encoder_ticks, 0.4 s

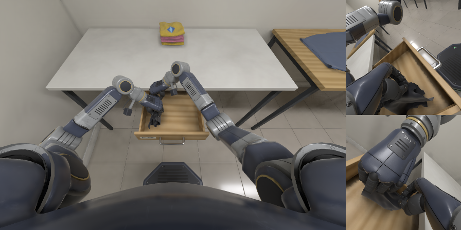R joints -7 48 -29 61 55 -82 -55, 517 89 798, 0 4 -100, 0 100 4, 0, tips 18 42 122, 19 57 126, 4 54 125, -12 47 122, -27 49 109. L joints 49 52 -80 98 79 -79 -49, 413 93 799, 0 4 -100, 1 100 4, 0, tips 16 -43 122, 19 -57 126, 4 -52 125, -12 -48 122, -28 -49 109. Torso joints 501. Base. Head 0 60. Camera 100 1 1345, 50 0 -87, 0 -100 0
1973,2599,1715,2741,2673,1119,1417,0,18,42,122,19,57,126,4,54,125,-12,47,122,-27,49,109,2606,2643,1133,3163,2944,1147,1492,0,16,-43,122,19,-57,126,4,-52,125,-12,-48,122,-28,-49,109,501,0,0,2048,2047,2731

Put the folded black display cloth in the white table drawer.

2010,2556,1723,2752,2681,1128,1364,0,20,70,107,20,34,116,5,44,120,-12,48,122,-28,50,109,2557,2633,1105,3141,2901,1185,1528,0,19,-71,107,19,-34,116,5,-43,120,-12,-47,121,-28,-49,109,502,0,0,2048,2048,2730
